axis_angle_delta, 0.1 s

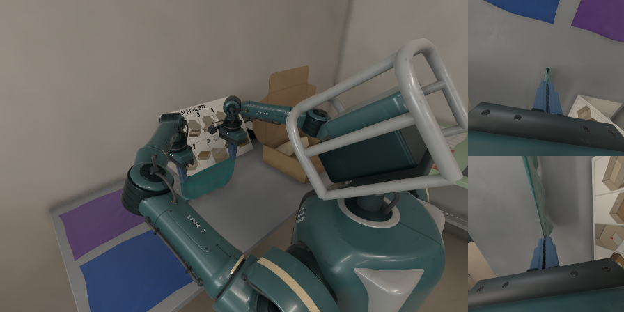R 562 -134 137, -1 3 -100, 100 -1 -1, 2. L 569 89 137, -1 -3 -100, 100 -1 -1, 2. Base. Camera -52 391 624, 65 -56 -52, -66 -75 -2

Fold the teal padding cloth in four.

right position: 0.0 0.0 0.0; gripper: 0.2
left position: 0.0 0.0 0.0; gripper: 0.2
base: 0.0 0.0 0.0
